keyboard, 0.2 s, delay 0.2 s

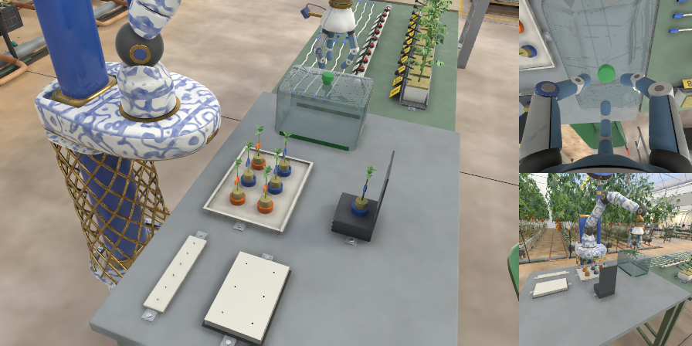R 212 499 1068, 0 100 0, 84 0 55, 50, tips 0 -33 147, 28 16 147, -28 17 147. Base. Camera 719, 2 65 76, 100 -3 0

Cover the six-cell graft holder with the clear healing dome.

> a3 f17 w2
